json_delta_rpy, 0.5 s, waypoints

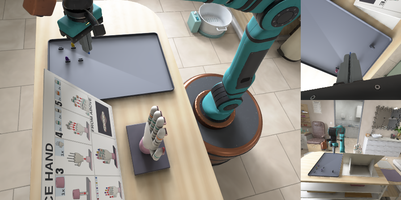R 740 -65 208, 0 -1 -100, 77 64 0, 1. Camera 723 382 692, -23 -42 -88, -96 26 12

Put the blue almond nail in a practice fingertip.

{"arm": {"position": {"x": -79.5, "y": 140.1, "z": 56.3}, "rotation": {"roll": 0.1, "pitch": 0.0, "yaw": -34.4}, "grip": 0.00}}
